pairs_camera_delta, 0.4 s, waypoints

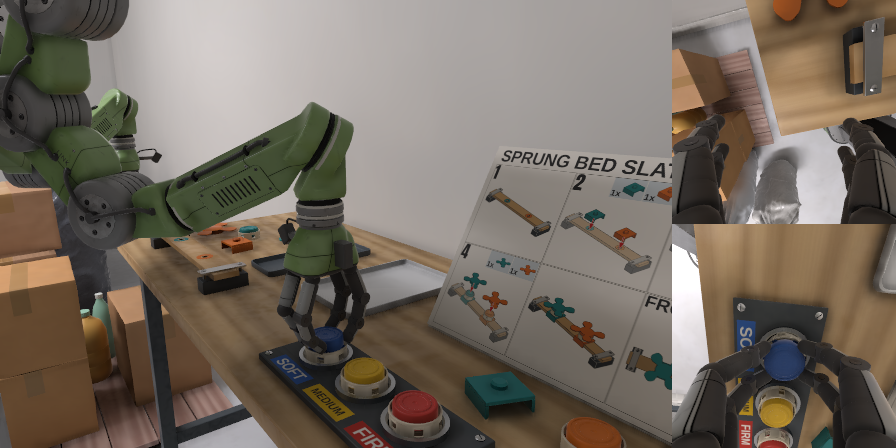R -14 145 681, 3 97 24, 77 -18 62, 28, tips 18 -21 147, 18 23 146, -18 23 146, -18 -22 146. L -539 -48 1352, 3 97 23, 31 21 -93, 126, tips 18 74 147, 18 -74 147, -18 -74 147, -18 74 147. Base. Camera 347, -3 -97 -24

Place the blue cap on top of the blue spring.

R: position x=+0 y=-2 z=-1 rotation rx=-0.1 ry=+0.0 rz=+0.0 grip=+6 thumb thumb_x=+0 thumb_y=-3 thumb_z=+0 index index_x=+0 index_y=+3 index_z=+0 middle middle_x=+0 middle_y=+3 middle_z=+0 ring ring_x=+0 ring_y=-4 ring_z=+0 | L: position x=+0 y=+0 z=+0 | base forward=+0 left=+0 turn_left=+0.0
